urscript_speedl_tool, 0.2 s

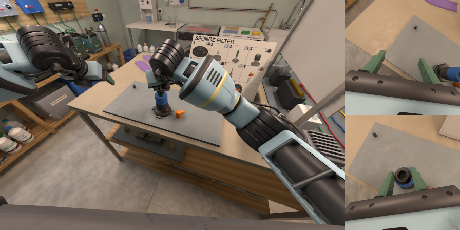R -52 287 428, -19 78 59, 95 0 30, 39. L -288 254 411, -5 77 64, 100 2 6, 80. Camera 446, 0 74 68, 100 0 0

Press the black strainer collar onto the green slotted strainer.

speedl(in_tool([-0.006, -0.001, 0.008, 0.00, 0.00, 0.00]), a=5) # right
rq_move(186) # right
speedl(in_tool([0.000, 0.000, 0.000, 0.00, 0.00, 0.00]), a=5) # left
rq_move(70) # left
